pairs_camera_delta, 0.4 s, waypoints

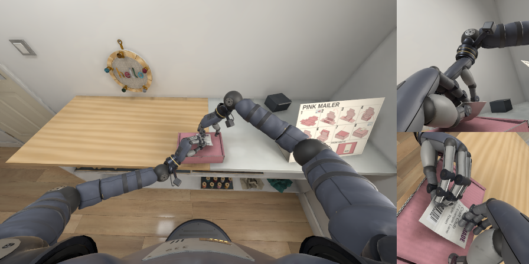R 59 14 677, 14 64 75, -99 4 15, 46, tips 15 16 124, 21 77 125, 4 77 125, -12 78 121, -28 80 109. L 23 60 622, 84 -12 54, -9 93 36, 0, tips 15 -43 124, 20 -55 125, 4 -53 125, -12 -50 121, -28 -52 110. Base. Head 0 50. Camera 632, 0 -64 -77

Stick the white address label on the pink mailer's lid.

R: position x=+0 y=+9 z=+11 rotation rx=+0.1 ry=-0.1 rz=+0.0 grip=+1 thumb thumb_x=+0 thumb_y=+0 thumb_z=+0 index index_x=+0 index_y=+1 index_z=+0 middle middle_x=+0 middle_y=+0 middle_z=+0 ring ring_x=+0 ring_y=+0 ring_z=+0 little little_x=+0 little_y=+0 little_z=+0 | L: position x=+0 y=+0 z=+1 grip=+1 thumb thumb_x=+1 thumb_y=-12 thumb_z=-4 index index_x=+0 index_y=+10 index_z=-4 middle middle_x=+0 middle_y=+5 middle_z=-3 ring ring_x=+0 ring_y=+1 ring_z=-1 little little_x=+0 little_y=+0 little_z=+0 | base forward=+0 left=+0 turn_left=+0.0 | head pan=+0.1 tilt=+0.0
